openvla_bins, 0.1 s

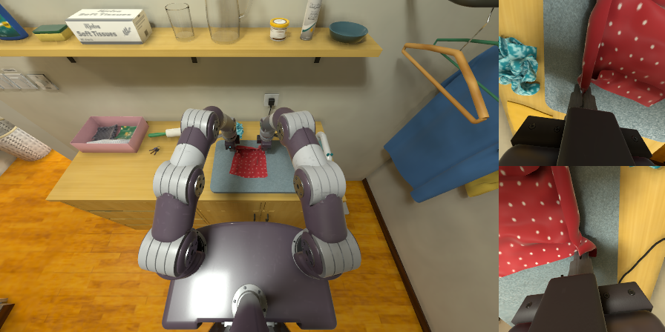R 84 -99 928, 0 37 93, 0 -93 37, 2. L -95 -98 927, 0 38 93, 0 93 -38, 6. Base. Head 0 57. Camera 1678, 0 -54 -84

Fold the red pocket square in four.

129 126 131 131 128 129 6 128 125 132 131 128 127 11 128 128 128 128 128
